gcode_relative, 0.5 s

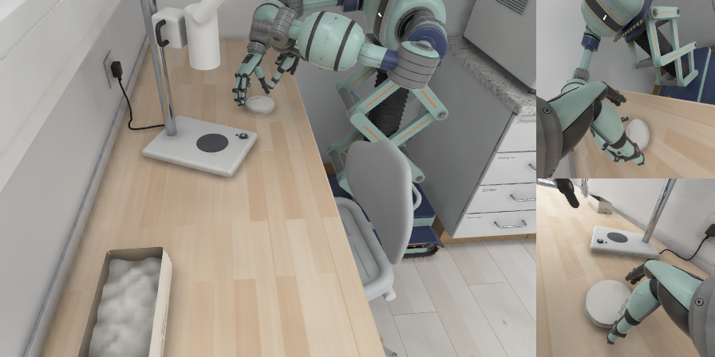R 568 187 880, -19 25 -95, 78 62 1, 96, tips 15 -12 123, 23 106 124, 6 106 125, -10 40 66. L 496 295 1000, 26 -19 -95, 57 82 0, 96, tips 15 12 123, 23 -105 125, 6 -106 126, -10 -40 66. Camera 648 1326 1511, -9 -75 -66, -100 10 2

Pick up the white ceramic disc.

T1 G91 G1 X-0.3 Y-0.1 Z-7.0
T2 G91 G1 X0.0 Y0.0 Z0.0 A0.0 B0.0 C0.0 S95.8
